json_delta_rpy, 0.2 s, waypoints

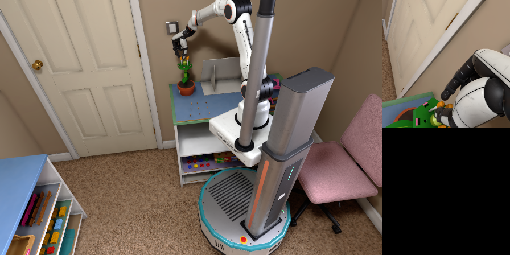R 765 6 1061, -1 0 -100, 93 37 -1, 5, tips 21 47 177, 22 86 178, 9 62 102, -14 59 89, -31 57 81. Base. Camera -574 730 1766, 64 -37 -67, -53 -85 -4

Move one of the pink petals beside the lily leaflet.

{"arm": {"position": {"x": -10.6, "y": -17.0, "z": 20.0}, "grip": 0.00, "thumb": {"thumb_x": 0.0, "thumb_y": 4.0, "thumb_z": -1.0}, "index": {"index_x": 0.0, "index_y": -4.0, "index_z": -1.0}, "middle": {"middle_x": -0.1, "middle_y": -0.9, "middle_z": 1.2}, "ring": {"ring_x": 0.0, "ring_y": -2.0, "ring_z": 4.0}, "little": {"little_x": 1.0, "little_y": -1.9, "little_z": 3.8}}, "base": {"forward": 0.7, "left": -0.4, "turn_left": 0.0}}
